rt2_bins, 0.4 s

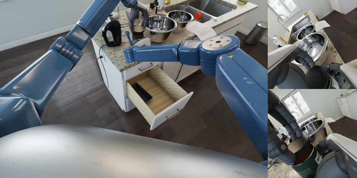R 977 154 517, 79 45 -42, 50 -87 0, 76, tips 21 18 177, 30 114 178, 6 116 178, -18 115 173, -39 112 155. L 976 152 624, 0 0 -100, -82 57 0, 84, tips 21 -13 177, 34 -119 178, 9 -118 178, -14 -60 80, -31 -60 72. Camera 134 16 1075, 58 11 -81, 19 -98 0

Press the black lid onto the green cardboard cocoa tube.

0 127 127 128 128 128 128 140 128 128 128 128 128 128 128 128 128 128 128 128 128 128 128 128 128 128 128 128 128 126 128 128 128 128 128 128 128 128 128 128 128 128 128 128 128
